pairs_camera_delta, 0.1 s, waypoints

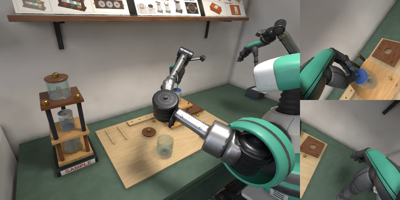R 566 -220 984, -2 89 46, -37 -43 82, 96, tips 15 -12 123, 21 106 124, 4 106 125, -13 107 122, -28 104 102. L 167 -109 1003, -3 85 52, 12 52 -85, 4, tips 15 -38 124, 24 -56 124, 6 -58 125, -10 -43 56, -22 -42 51. Base. Camera 660, 2 -89 -46

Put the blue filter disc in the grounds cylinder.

R: position x=+0 y=+0 z=+0 rotation rx=-0.1 ry=-0.3 rz=+0.0 thumb thumb_x=+0 thumb_y=+0 thumb_z=+0 | L: position x=+0 y=+3 z=+3 rotation rx=-0.4 ry=+0.0 rz=-0.2 grip=-4 thumb thumb_x=-1 thumb_y=-15 thumb_z=-5 index index_x=-2 index_y=+6 index_z=-3 middle middle_x=-1 middle_y=+10 middle_z=-5 ring ring_x=+1 ring_y=+1 ring_z=+0 little little_x=+0 little_y=+0 little_z=+0 | base forward=+0 left=+0 turn_left=+0.0
